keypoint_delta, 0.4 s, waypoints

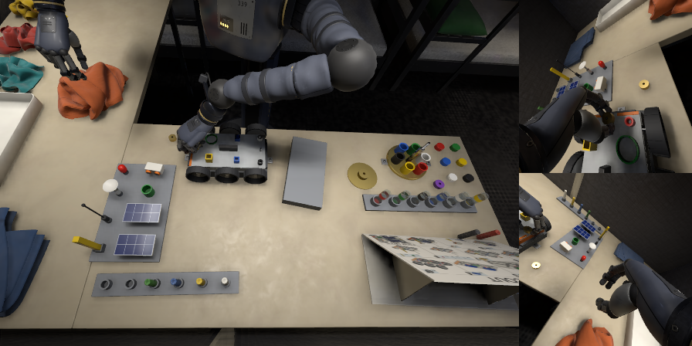R -460 501 563, 1 100 0, 1 0 -100, 25, tips 15 27 124, 24 67 125, 6 67 125, -10 40 66, -21 39 59. L -164 667 437, 1 100 0, 90 -1 44, 19, tips 15 -30 124, 24 -64 125, 6 -64 125, -10 -41 56, -22 -42 51. Base. Camera 744, 6 89 46, 100 -6 0

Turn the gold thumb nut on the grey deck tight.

R500500501499500495499500504t500500500i500499500m500500500r500500500l500500500 L500499501487501487510500513t500491498i499504499m500503499r500498499l501501500 B500500500
